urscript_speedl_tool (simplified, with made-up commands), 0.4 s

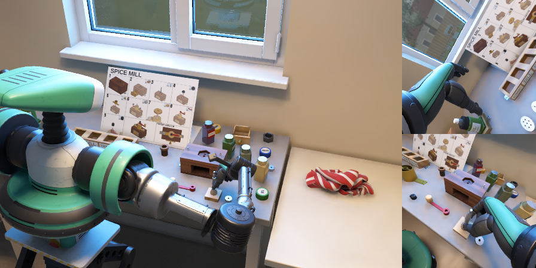R 50 1005 1146, -42 91 4, 9 -1 100, 0, tips 15 35 124, 16 55 126, 7 45 63, -10 42 56, -22 42 51. L -599 815 1462, -1 89 45, -64 34 -69, 96, tips 15 12 123, 21 -106 124, 4 -106 125, -13 -107 122, -28 -104 102. Base. Camera 1064, 0 57 83, 100 0 0

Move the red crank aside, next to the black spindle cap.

right: speedl(in_tool([-0.015, 0.009, -0.007, 0.00, 0.00, 0.00]), a=5)
right: rq_move(255)
right: set_thumb([0.000, 0.000, 0.000])
right: set_index([0.000, 0.000, 0.000])
right: set_middle([0.000, 0.000, 0.000])
right: set_ring([0.000, 0.000, 0.000])
right: set_little([0.000, 0.000, 0.000])
left: speedl(in_tool([0.000, 0.000, 0.000, 0.00, 0.00, 0.00]), a=5)
left: rq_move(0)
left: set_thumb([0.000, 0.000, 0.000])
left: set_index([0.000, 0.000, 0.000])
left: set_middle([0.000, 0.000, 0.000])
left: set_ring([0.000, 0.000, 0.000])
left: set_little([0.000, 0.000, 0.000])
set_base([0.000, 0.000, 0.000])
